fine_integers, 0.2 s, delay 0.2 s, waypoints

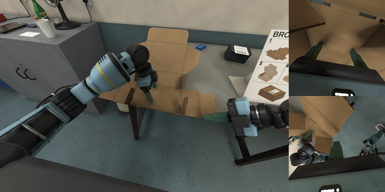R 464 -183 850, 20 71 -68, -58 -47 -66, 0. L 580 44 817, -1 -34 -94, 100 -3 0, 89. Base. Head 11 49. Camera 217 15 1212, 64 13 -76, 20 -98 0
46422,-18260,85029,-21652,8222,873,0,58003,4401,81738,20725,20015,-3592,8928,0,0,0,1969,8623

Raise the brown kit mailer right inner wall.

45833,-20417,81029,-23838,4571,-4873,36,57995,4273,81023,20700,20015,-3664,8936,17,-15,-3,1906,8586
